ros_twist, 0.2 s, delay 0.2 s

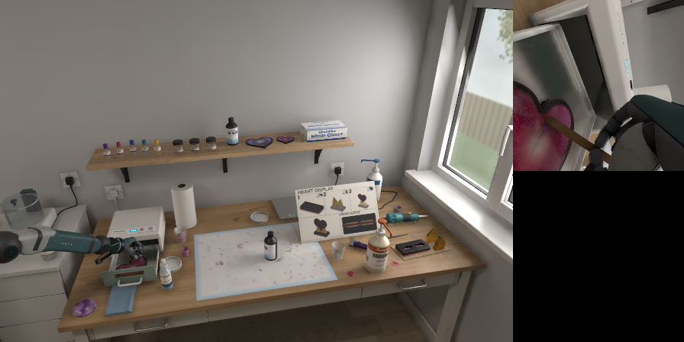R 549 629 70, 57 6 -82, 5 99 11, 0, tips 18 37 106, 19 57 107, 6 45 64. Base. Camera 982 -694 1121, 6 89 -45, 100 -8 -2

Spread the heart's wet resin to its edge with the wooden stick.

twist: {linear: {x: 0.004, y: 0.026, z: -0.008}, angular: {x: 0.16, y: 0.14, z: -0.10}}
gripper: {position: 0.000}
thumb: {thumb_x: 0.000, thumb_y: 0.000, thumb_z: 0.000}
index: {index_x: 0.000, index_y: 0.000, index_z: 0.000}
middle: {middle_x: 0.000, middle_y: 0.000, middle_z: 0.000}
cmd_vel: {linear: {x: 0.000, y: 0.000}, angular: {z: 0.00}}
